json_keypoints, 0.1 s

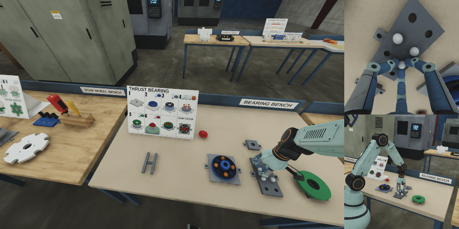R 404 -112 29, 0 0 -100, -32 95 0, 15, tips 0 -15 146, 14 8 147, -13 7 147. Base. Camera 52 236 632, 67 22 -70, 31 -95 0
{"arm": {"points": [404.3, -111.9, 148.8, 409.7, -128.7, 28.8, 398.5, -95.3, 28.8], "thumb": [0.0, -15.2, 146.5], "index": [14.0, 8.2, 146.6], "middle": [-13.4, 7.3, 146.6]}, "base": [0.0, 0.0, 0.000]}

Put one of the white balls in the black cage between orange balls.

{"arm": {"points": [404.3, -111.9, 149.8, 407.3, -121.5, 29.8, 400.9, -102.4, 29.8], "thumb": [0.0, -6.6, 142.9], "index": [4.3, 2.4, 141.0], "middle": [-2.8, 1.6, 141.0]}, "base": [0.0, -0.1, 0.000]}
